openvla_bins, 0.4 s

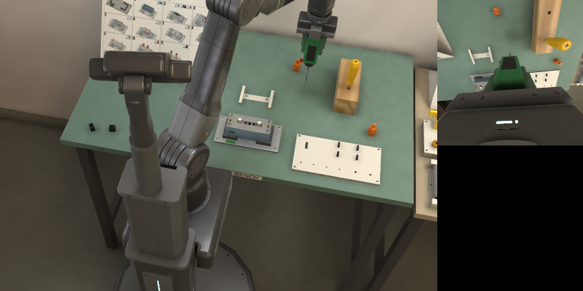R 285 -295 1698, -1 59 81, 97 19 -12, 42. Base. Camera 1432, 2 -60 -80

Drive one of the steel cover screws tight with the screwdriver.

68 179 91 128 128 128 74 128 128 128
